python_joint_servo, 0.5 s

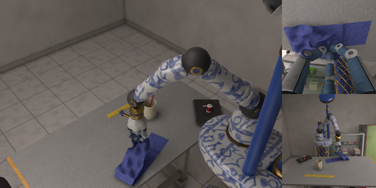R joints -58 43 -20 103 19 39 135, 408 305 133, 0 -4 -100, -31 -95 4, 0, tips 0 -7 148, 8 5 148, -4 6 147. Torso joints 583. Camera -322 909 1191, 58 -50 -64, -66 -75 -1
arm.servo_j([-1.005, 0.746, -0.354, 1.797, 0.332, 0.681, 2.364])
arm.gripper.move(0.000)
arm.move_thumb(0.000, -0.007, 0.148)
arm.move_index(0.008, 0.005, 0.148)
arm.move_middle(-0.004, 0.006, 0.147)
torso.move(0.583)

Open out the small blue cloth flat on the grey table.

arm.servo_j([-0.889, 0.747, -0.308, 1.895, 0.392, 0.560, 2.255])
arm.gripper.move(0.042)
arm.move_thumb(0.000, 0.023, 0.126)
arm.move_index(-0.027, -0.016, 0.116)
arm.move_middle(0.028, -0.016, 0.115)
